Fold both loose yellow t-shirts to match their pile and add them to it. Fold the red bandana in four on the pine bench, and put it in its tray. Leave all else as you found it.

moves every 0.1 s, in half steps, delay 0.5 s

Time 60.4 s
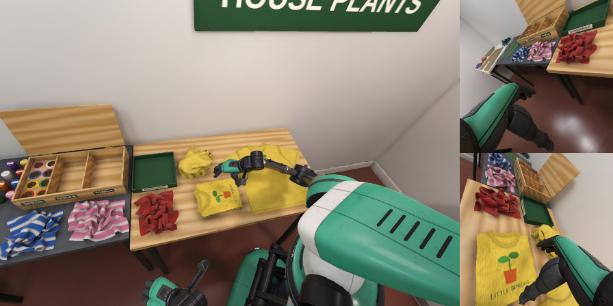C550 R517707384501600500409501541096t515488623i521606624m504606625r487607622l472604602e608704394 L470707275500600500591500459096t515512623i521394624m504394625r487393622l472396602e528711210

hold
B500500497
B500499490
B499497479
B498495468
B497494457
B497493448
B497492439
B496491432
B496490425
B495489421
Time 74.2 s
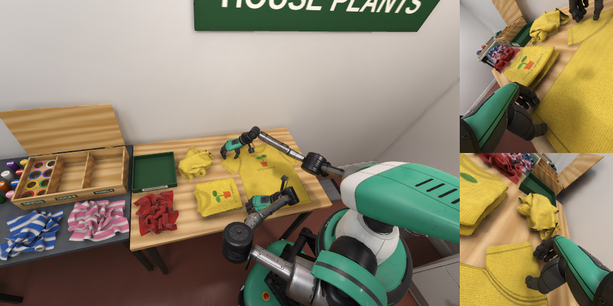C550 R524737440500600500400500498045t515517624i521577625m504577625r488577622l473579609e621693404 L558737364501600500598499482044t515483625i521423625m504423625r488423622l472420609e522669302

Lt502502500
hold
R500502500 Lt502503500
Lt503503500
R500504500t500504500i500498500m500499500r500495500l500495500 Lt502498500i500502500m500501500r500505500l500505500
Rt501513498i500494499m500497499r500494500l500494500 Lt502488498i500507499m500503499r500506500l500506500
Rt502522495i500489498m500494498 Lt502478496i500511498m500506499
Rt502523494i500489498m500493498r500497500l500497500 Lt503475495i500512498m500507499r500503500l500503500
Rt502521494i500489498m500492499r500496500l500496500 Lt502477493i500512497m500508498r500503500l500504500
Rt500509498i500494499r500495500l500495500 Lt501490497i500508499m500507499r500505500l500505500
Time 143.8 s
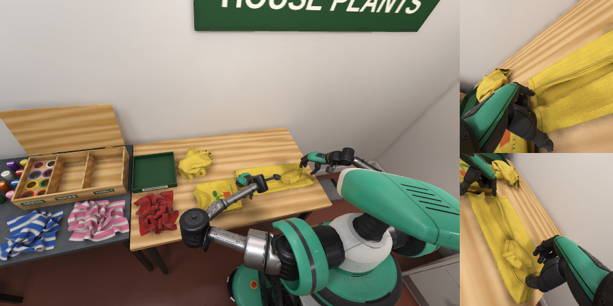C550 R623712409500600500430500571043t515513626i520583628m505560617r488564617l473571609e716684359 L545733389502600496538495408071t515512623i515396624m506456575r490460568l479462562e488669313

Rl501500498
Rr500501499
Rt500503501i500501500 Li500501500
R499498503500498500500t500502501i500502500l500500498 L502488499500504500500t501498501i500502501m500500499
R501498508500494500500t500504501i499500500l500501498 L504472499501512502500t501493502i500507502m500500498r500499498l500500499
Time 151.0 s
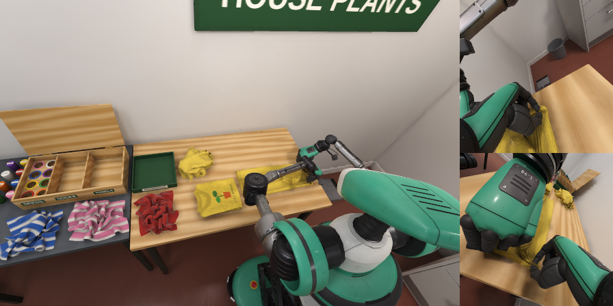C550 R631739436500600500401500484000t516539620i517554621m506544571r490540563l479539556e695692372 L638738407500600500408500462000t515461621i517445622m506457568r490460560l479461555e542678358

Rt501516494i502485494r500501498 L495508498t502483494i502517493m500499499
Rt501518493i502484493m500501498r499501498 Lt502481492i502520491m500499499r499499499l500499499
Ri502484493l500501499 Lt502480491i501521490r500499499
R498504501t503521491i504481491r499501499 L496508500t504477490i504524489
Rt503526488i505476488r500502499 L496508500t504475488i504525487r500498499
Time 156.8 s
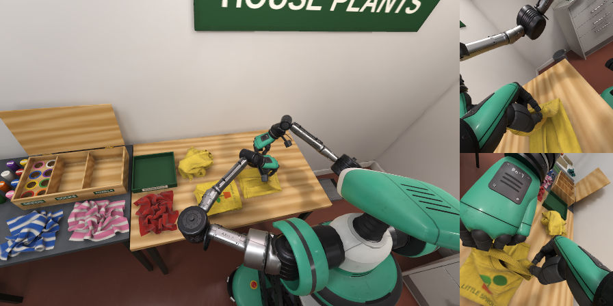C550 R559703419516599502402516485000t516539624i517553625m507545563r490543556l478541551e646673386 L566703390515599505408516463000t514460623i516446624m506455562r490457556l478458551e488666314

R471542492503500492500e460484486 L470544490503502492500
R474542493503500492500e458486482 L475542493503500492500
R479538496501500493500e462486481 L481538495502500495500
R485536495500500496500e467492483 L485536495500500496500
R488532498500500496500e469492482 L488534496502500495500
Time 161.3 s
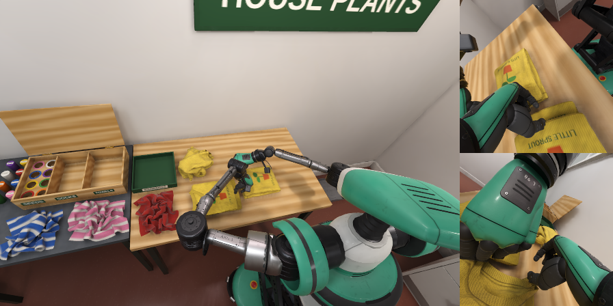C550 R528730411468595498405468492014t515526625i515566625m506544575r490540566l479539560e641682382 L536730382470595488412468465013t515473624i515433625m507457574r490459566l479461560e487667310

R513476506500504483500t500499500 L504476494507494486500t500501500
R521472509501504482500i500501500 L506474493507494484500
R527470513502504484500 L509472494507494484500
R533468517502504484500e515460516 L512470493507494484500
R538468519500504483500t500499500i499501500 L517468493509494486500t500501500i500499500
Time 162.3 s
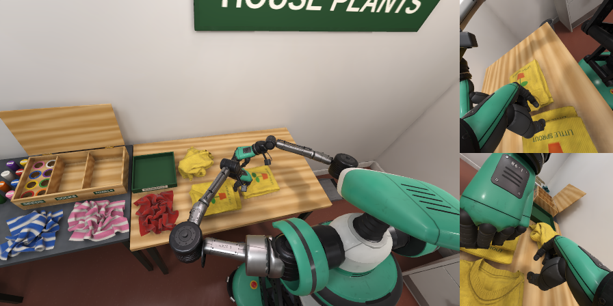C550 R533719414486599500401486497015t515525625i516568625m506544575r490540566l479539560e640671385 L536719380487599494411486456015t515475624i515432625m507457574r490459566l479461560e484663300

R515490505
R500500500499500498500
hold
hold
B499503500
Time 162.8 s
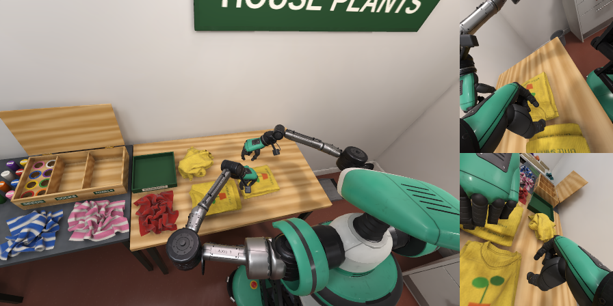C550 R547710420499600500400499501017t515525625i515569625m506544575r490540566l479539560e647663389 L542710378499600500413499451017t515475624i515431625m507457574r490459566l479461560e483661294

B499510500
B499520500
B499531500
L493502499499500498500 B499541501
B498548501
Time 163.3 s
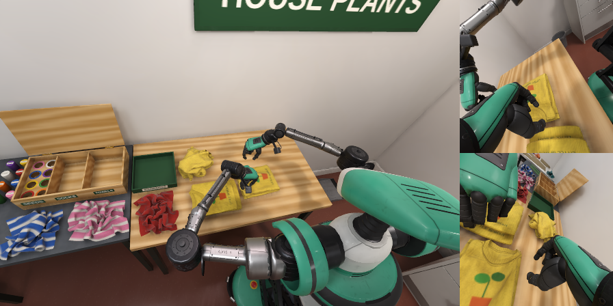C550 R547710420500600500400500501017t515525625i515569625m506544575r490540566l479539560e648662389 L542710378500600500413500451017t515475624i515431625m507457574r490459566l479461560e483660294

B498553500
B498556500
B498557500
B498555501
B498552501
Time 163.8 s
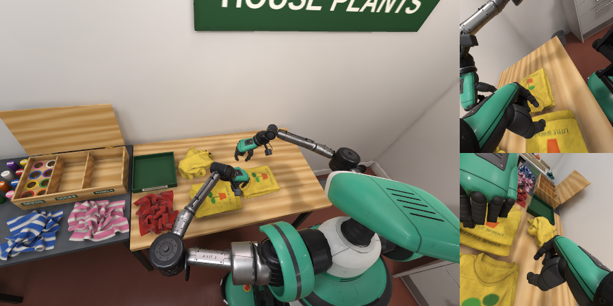C550 R534710416500600500400500501017t515525625i515569625m506544575r490540566l479539560e637663385 L530710374500600500413500451017t515475624i515431625m507457574r490459566l479461560e472660290

B498547501
B498541500
B499532500
B499522500
B500511500
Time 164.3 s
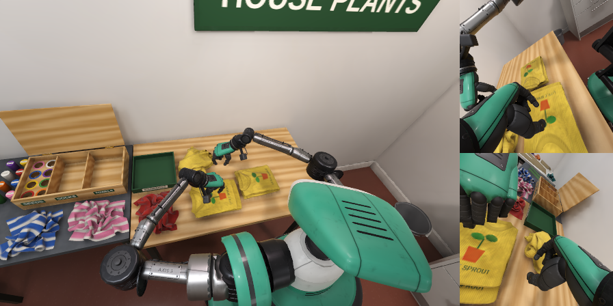C550 R506710408500600500400500500017t515525625i515569625m506544575r490540566l479539560e610662377 L502710366500600500413500451017t515475624i515431625m507457574r490459566l479461560e446660282

hold
hold
hold
hold
hold
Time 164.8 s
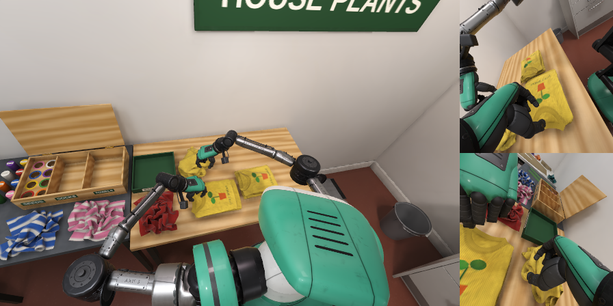C550 R490710403501600500400501500017t515525625i515569625m506544575r490540566l479539560e592662372 L485710360501600500413501451017t515475624i515431625m507457574r490459566l479461560e427660276

R510500503 L479504502500502500500t501499500i500501500
R522500506501498502500 L463510504500504500500t501493499i501506499m500500499r500500499l500500499
R532500509500498504500 L455516505500504500500t501498500i500502500m499500500r500501500l500499500
R533500508500498504500 L457516505500504500500t500495499i500504499
R537500511499498503500 L458518504500506500500t501487497i501513497m500500498r500500498l500499498
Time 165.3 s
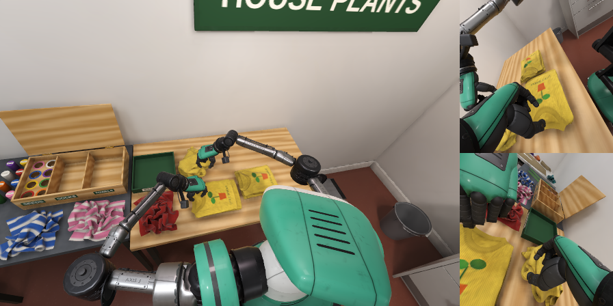C550 R490710403500600500400500500017t515525625i515569625m506544575r490540566l479539560e591662372 L486710361500600500413500451017t515475624i515431625m507457574r490459566l479461560e427660276

R539500510499498503500 L460518503500506500500t500497500i500503500m500500501r500499500l500501500
R543502511499496503500 L467520503500506500500i500501501m500500501l500501500
R546502512500496504500 L473520502501504502500t500501501i500499501m500500501r500500501
R548502513 L480522504501504502500t501488496i502513496m500500497r500500498l500499498
R551500514499498503500e545502499 L484524502500504500500t500498501i500502501m500499500r500501500l500500501
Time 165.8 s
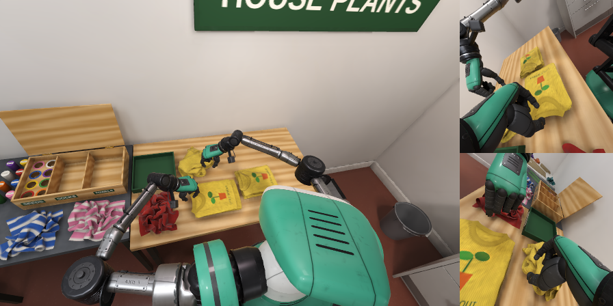C550 R496710405498600500400498499017t515525625i515569625m506544575r490540566l479539560e597664372 L477713362500600500412500453010t515471624i516435625m506457574r490460566l479460560e427661274

R551500514499498503500e544502497 L490528502500506500500t500497499i500503499m500500499l501500500
R551500514500498504500e544502497 L492532501500506500500t500492498i501507497m500500498r500500498l501500498
R553502513 L494536502500506500500t499503501i499498501m500500501r500500501l500500501
R556502516501498502500 L494540500500506500500t500497500i500503500m500500501r500499500l500499500
R554502515499498503500 L496538501501506502500t499505502i499494502m500500503r500500502l500500502
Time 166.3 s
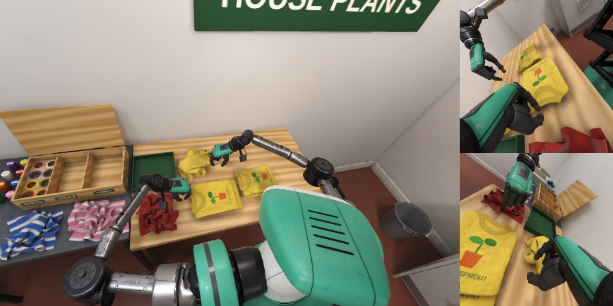C550 R507710408495600500400495497017t515525625i515569625m506544575r490540566l479539560e607666373 L469718363500600500410500457000t516461622i517446623m506457573r490460565l478461558e427662274

R554502515499496503500 L496534501501506502500t500500501i500499500m500500501
R555502514499496503500 L498528501500506500500t501494498i501505498m500500499r500500499l500500499
R555500514500498504500 L498520501500506500500t500499500i500500501m500500499r499500500l500500501
R554502515 Lt501493498i501506498m500500498r500500498l500500499
R554502515499498503500 L504502499t501494498i501506498m500500497r500500497l501500497
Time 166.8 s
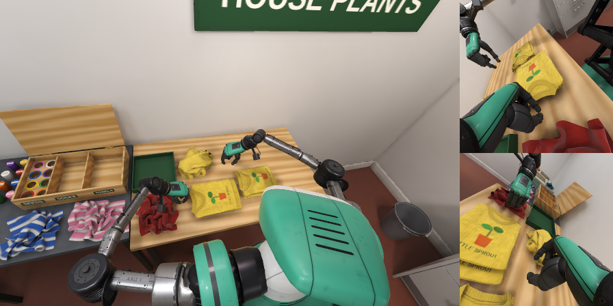C550 R521711411492600500400492495017t515525625i515569625m506544575r490540566l479539560e618667372 L467728363501600500407501462000t515461623i516446624m506456573r490460565l479461559e427664277

R552502516501496502500 L504500500t499503501i499498501m500500501r500500501l501500500
R551500514e529496491 L507500501l500500501
R548502513499498503500e530496488 L510498503r500500502
R546500514500498504500 L512498502t500502501r500500501l500500501
R544502513 L514498503
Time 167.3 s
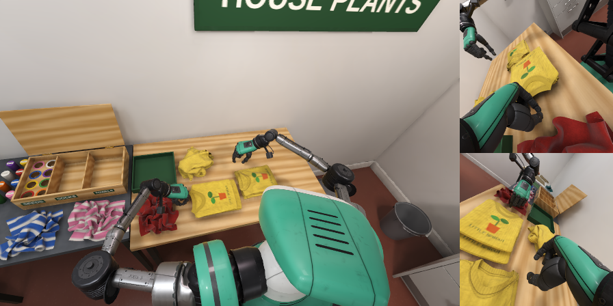C550 R534711415489599499401489494017t515525625i515569625m506544575r490540566l479539560e628669369 L467733364500600500406500466000t516459623i517447624m506456573r490460565l479461559e428667279

R541500511499498503500 L517500504
R539500510499498503500 L517500506
R536502509499496503500 L519500505
R532502509 L521500504i500499500
R526500507500498504500 L521498504
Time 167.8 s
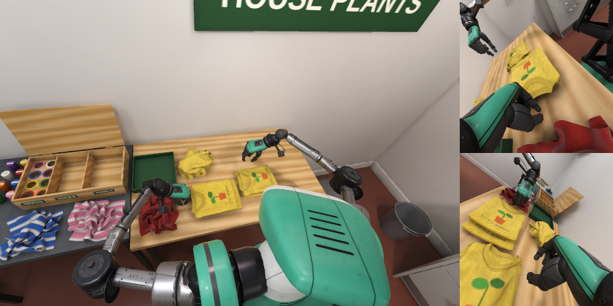C550 R547712419486599499401486491017t515525625i515569625m506544575r490540566l479539560e635670366 L469733364500600500406500466000t515463624i516444626m506456574r490460566l479461559e428667279

R515500505 L514498503i500498500
R505500502
L500500500i500499500
hold
hold
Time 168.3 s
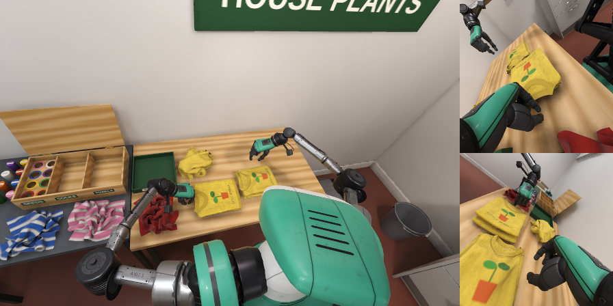C550 R556712421484599498402484489017t515525625i515569625m506544575r490540566l479539560e639670364 L474733365500600500406500466000t515463625i516445625m506456574r490460566l479461560e428668281

R509500501t500499500i500501500 L495484498t500501500i500499500
R516500502501498502500t500498500i500502500 L490468497t500502500i500498500
R521500504500498504500 L490458497
R521500504t500498500 L493462499t500502500i499498500
R522500506499500503500 L497466499
R521500504499498503500t500498500i499501500 L500472500t500502500i499497500e498486501
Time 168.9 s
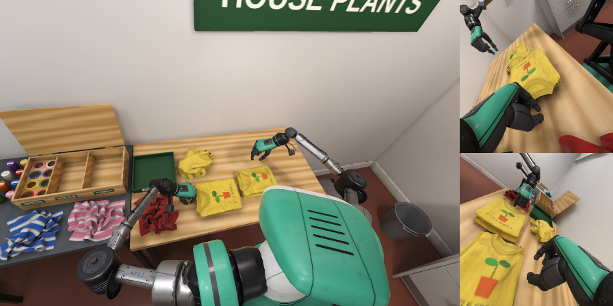C550 R557712421482598498402482489017t515525625i515569625m506544575r490540566l479539560e640671363 L475733366500600500406500466000t515463625i516443625m506456574r490460566l479461560e428668282

R519502503500498504500t500499500 L510474503499500503500t500503500
R519502503t500499500i499502500 L522476506497500503500
R519502503499498503500i500501500 L540478510498500505500t500504500i499496500
R519502503499498503500t500498500i500502500 L554478515498500505500t501502500i500498500
R517502504500498504500 L568482518498500505500t500505500i499495500
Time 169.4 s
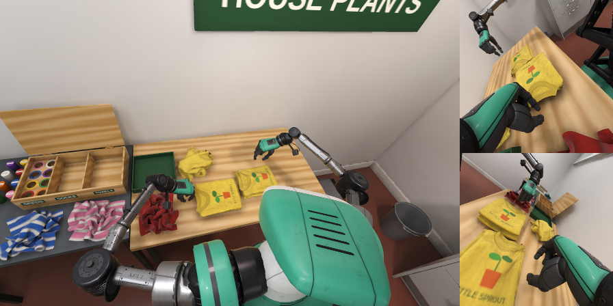C550 R561712423480598498403480488020t515522625i515571625m506544575r490540566l479539560e642671362 L473724365500600500406500466001t515465625i516441625m506456574r490460566l479461560e428666280

R515502505 L575484521498500505500t500502500i500498500
R514502503499500503500i500501500 L580488522498500505500t500506500i500494500
R513502501499498503500e506496498 L580492522499500507500t500501500i500498500
R513502501500498504500 L580496522499500507500t500504500i500495500e523502562
R512502502 L580498522498500505500t500501500i499498500e526500565
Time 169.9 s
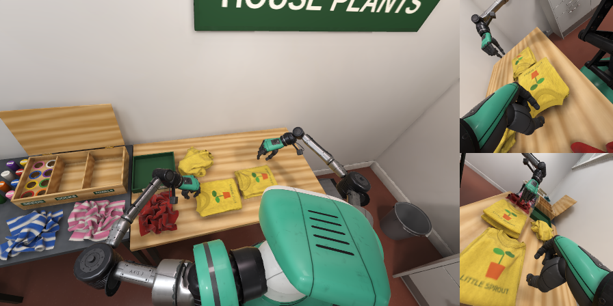C550 R566713423477597496404477486022t515521625i515573625m506544575r490540566l479539560e643672361 L480719367497600499406497466008t515469625i515437625m506456574r490460566l479461560e428665285

R512504502499500503500 L585498524498500505500t500503500i500497500
R512506502 L592502525499500507500
R512504502499500503500 L599500527499500507500t500502500i500498500
R512506502 L603498530500500506500t500502500
R512506502501500504500 L606500528498500505500e571500579
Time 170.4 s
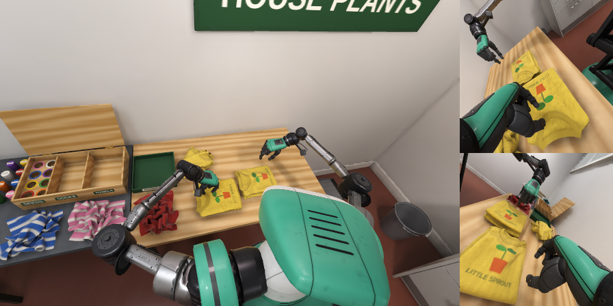C550 R569713424474596496405474485024t515520625i515574625m506544575r490540566l479539560e644672361 L500716372491600497406490467014t515474625i515433625m506456574r490460566l479461560e433667299

R510506503 L609500530498500505500i500498500e578494576
R509506501499500503500 L609500530499500507500i500499500e585492572
R509508501499498503500 L607502530500500506500t501501500i500498500e589494566
R509510501499498503500 L603502530500500506500e592494558
R509510501 L600504529498500505500t500502500e595494548
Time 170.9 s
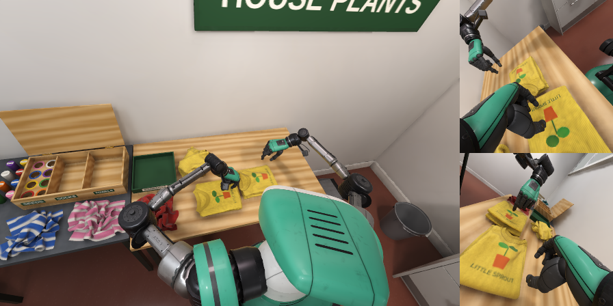C550 R572715425472596495405472485024t515520625i515574625m506544575r490540566l479539560e645673360 L523716378485599494407484467019t515477625i515430625m506456574r490460566l479461560e445668319

R508508499499500503500 L595502527498500505500
R508508499 L590502524500500504500i500499500
R506510500500500504500 L580504522500500506500
R504510500 L570504519500500506500t500501500
R504512500 L556506516499500507500
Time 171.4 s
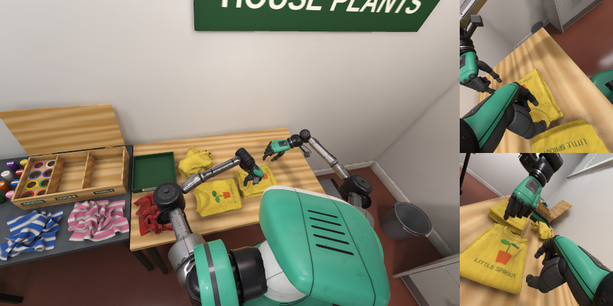C550 R575717425470595495406469484024t515520625i515574625m506544575r490540566l479539560e645674360 L550717386479598492408478467021t515478625i515427625m506456574r490460566l479461560e467667337

R504512500501500502500 L546506514498500505500
R502512499 L539508510500500504500
R502514499 L532510509
R502516499 L526518507501500502500
R502520499 L524524506
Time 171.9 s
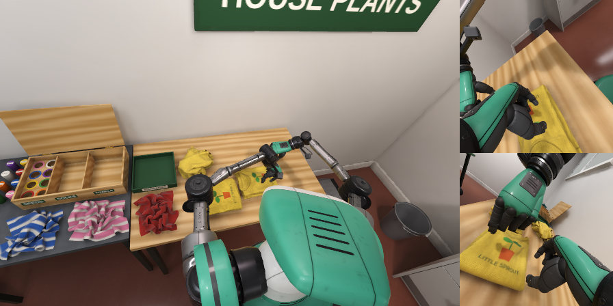C550 R576719425467594495407467485024t515520625i515574625m506544575r490540566l479539560e646675359 L571718391474596490410472468023t515480625i515426625m506456574r490460566l479461560e491665344

R500522500 L524530506499500503500
R502522499 L519532505
R502524499 L512534504501500502500
R502524499 L507532501501500502500
L503520501
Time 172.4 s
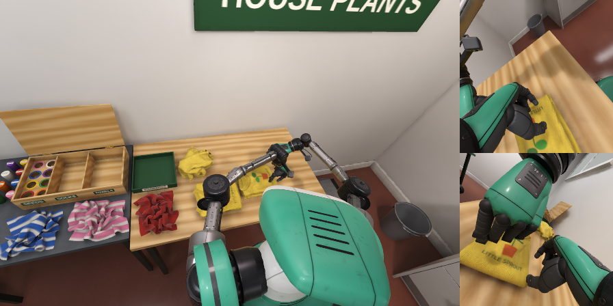C550 R577723425466594495407466484024t515520625i515574625m506544575r490540566l479539560e645677359 L581720394470595489411468468024t515480625i515426625m506456574r490460566l479461560e505665344

R500504500
L502500499
hold
hold
hold
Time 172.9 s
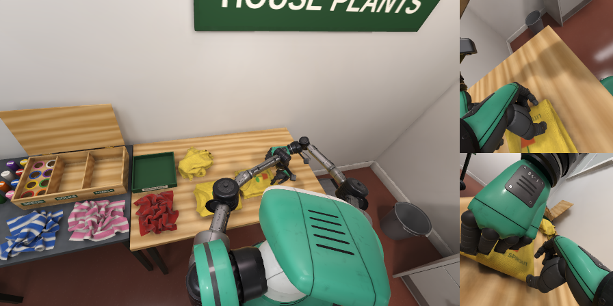C550 R577729425466594495407466484024t515520625i515574625m506544575r490540566l479539560e644679358 L585728395468594489411466468024t515480625i515426625m506456574r490460566l479461560e513668343

R504504500 L504504500
R508508503 L509508501
R510512503 L511512500
R507512501 L507512501
R503514501 L504512500
R500512500 L500512500
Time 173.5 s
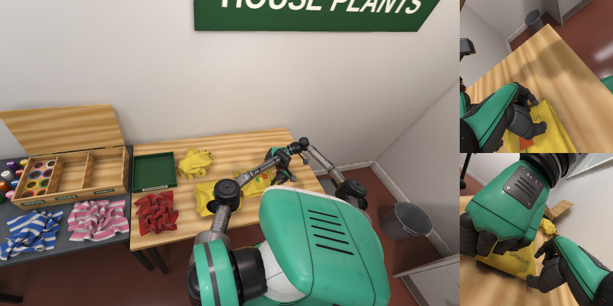C550 R577730425466594495407466484024t515520625i515574625m506544575r490540566l479539560e644679358 L585729395468594489411466468024t515480625i515426625m506456574r490460566l479461560e514669343

R500514500 L498514501
R500514500 L498514501
R500516500 L502514499
R500514500 L502514499e504498499
hold
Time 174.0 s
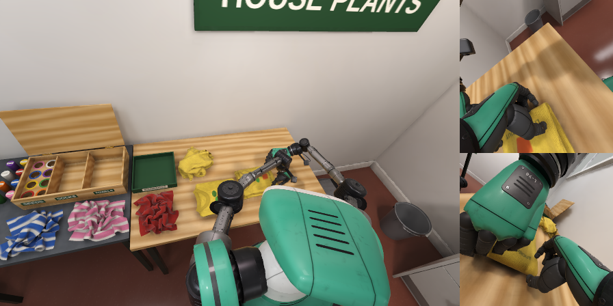C550 R579732426466594495407466484024t515520625i515574625m506544575r490540566l479539560e643680359 L587732395468594489411466468024t515480625i515426625m506456574r490460566l479461560e517670342

hold
Li499498501
Rt501498500
hold
Li500497500
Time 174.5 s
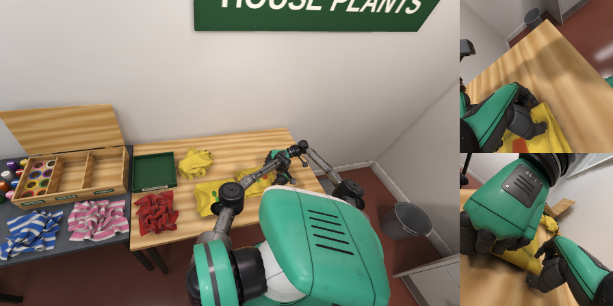C550 R579736426466594495407466484024t515520625i515574625m506544575r490540566l479539560e642682359 L588736396468594489411466468024t515480625i515427625m506456574r490460566l479461560e518671341

Rt501499500i500499500 Lt500498500i500498500
R497504499t501502500i500497500 L496504500
R496506500t501509499i501491499m500500498r500500499l500500499 L495506498
R493506499t502518496i502483496m501500497r500500497l501500497 L493506499t500497499i500501500
R493506499t503528492i504473491m501500497 L490508497t501490498i501509499m500500499r500500499l500500499
R494502500i503478492m500500497r500500497 Lt501482496i502518496m500500497r500500497l500500497
R496500500t501515495i502486495m500500497r500500497l501500497 L490506497t503473491i504527491l501500497
R496500500t501516494i501484494m500500497 L495502498t503471489i504527489m500500497r500500497
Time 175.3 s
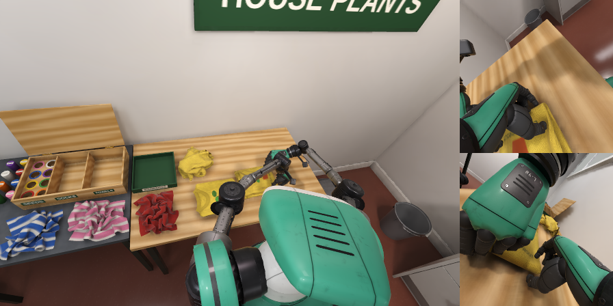C550 R579736426466594495407466484023t515520624i515574625m506544575r490540566l479539560e641682359 L588736395469594489411467468022t515479625i515427625m506456574r490460566l479461560e518670341

R497502497t501515494m500500497r500500497 L497502497m500500497r500500497l501499498
R495502498t502519492i503480491m500500497r500500497l500500498 L497502497t502478491i502519492m500500497l501500498
Rt501517494i503482493m500500497l500500498 Lt502478490m500500497r500500497l500500498
R496502500t502520492i504480491m500500497r500501498 L496502500t502477490i500521490m500500497r500500497l500500498
Rm500500497l500501499 L496502500t503475489i503523489m500500497l500500498
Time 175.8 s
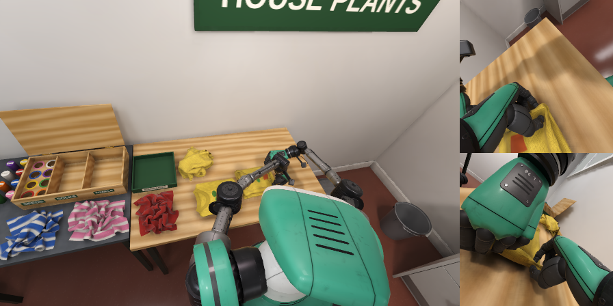C550 R578737426466594495407466484000t517538621i518557622m506544570r490540562l479539556e641682359 L586737395468594489411466468000t516464621i517442622m506456572r490460564l479461557e516671342

R496504500t503525489i505476488r499501499l500501499 L496502500m500500497r500499497l500499498
Ri505475488m500501498r499501499e498494505 Lt504474489i505524489m500500497l500499498
Rl500501499 L497502499t504474488m500499498
Rt503525488r500501499 Lt504473488i505525488m500499498r500499499l500499499
Rt503524489i505475488r500501499l500501499 Lt504474488l500499499
